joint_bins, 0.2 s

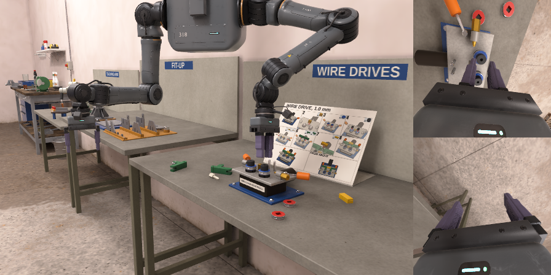R joints -2 0 17 102 10 -98 113, 407 -366 137, 4 1 -100, 65 -76 2, 94. L joints 62 65 -106 117 -47 -39 2, 351 310 146, 23 4 -97, 76 -63 16, 28. Torso joints 633. Base. Camera 1463 452 442, -93 -29 -21, -29 96 -1

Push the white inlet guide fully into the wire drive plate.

128 128 128 128 128 128 128 255 115 117 126 145 141 98 134 105 128 128 128 128
